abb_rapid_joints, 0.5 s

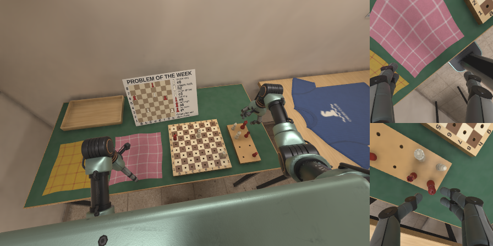R joints 24 26 64 26 -88 -41, 540 -444 124, 6 3 -100, 86 50 7, 34, tips 0 -26 146, 12 25 146, -12 25 147. L joints -11 -2 121 -2 -111 43, 346 231 158, 0 0 -100, -72 -70 0, 126, tips 0 75 145, 12 -74 147, -12 -74 147. Torso joints 861. Base. Head -9 57. Camera 122 -11 829, 53 -8 -84, -15 -99 0
T_ROB_R: MoveAbsJ [24.3,26.1,64.4,26.2,-87.9,-40.9], vmax, fine, tool0;
T_ROB_R: g_MoveTo 34.3;
T_ROB_R: Set_thumb [0.0,-26.2,145.8];
T_ROB_R: Set_index [11.5,25.0,146.4];
T_ROB_R: Set_middle [-11.5,25.2,147.0];
T_ROB_L: MoveAbsJ [-11.0,-1.9,121.5,-2.0,-110.5,43.2], vmax, fine, tool0;
T_ROB_L: g_MoveTo 126.1;
T_ROB_L: Set_thumb [0.0,75.1,145.4];
T_ROB_L: Set_index [11.5,-74.1,146.5];
T_ROB_L: Set_middle [-11.5,-74.1,146.5];
Set_torso [861.3];
Set_base [0.0,0.0,0.0];
Set_head [-8.5,57.2];

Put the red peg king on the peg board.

T_ROB_R: MoveAbsJ [25.8,24.1,55.2,24.5,-80.7,-43.9], vmax, fine, tool0;
T_ROB_R: g_MoveTo 34.0;
T_ROB_R: Set_thumb [0.0,-26.6,145.7];
T_ROB_R: Set_index [11.5,24.9,146.5];
T_ROB_R: Set_middle [-11.5,25.4,147.0];
Set_base [0.0,0.1,0.0];
